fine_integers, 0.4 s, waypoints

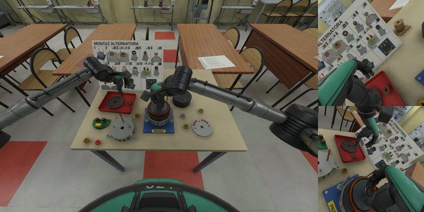R 440 3 966, 1 0 -100, 87 49 0, 24, tips 15 25 124, 24 62 124, 6 65 125, -10 43 56, -22 42 51. L 551 182 943, 0 0 -100, -98 18 0, 47, tips 15 -16 124, 24 -78 125, 7 -78 125, -10 -41 65, -22 -40 59. Base. Head 0 48. Camera 103 0 1365, 63 0 -78, 0 -100 0
44027,315,96642,15864,27059,25,2355,1465,2487,12416,2374,6203,12449,606,6480,12515,-993,4274,5573,-2194,4182,5072,55133,18244,94273,20075,-24134,-45,4721,1539,-1571,12440,2358,-7769,12536,663,-7813,12515,-977,-4080,6517,-2178,-3968,5850,0,0,0,-16,8367

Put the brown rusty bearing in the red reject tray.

44056,265,96439,15871,27067,-4,868,1551,4005,12027,2264,5674,12310,614,5582,12218,-1005,4298,5564,-2158,4183,5063,55161,18230,94261,20052,-24112,-86,7756,1384,725,12291,2309,-10385,12037,614,-9605,12314,-1074,-4488,8250,-2049,-3767,6679,16,2,0,-14,8367
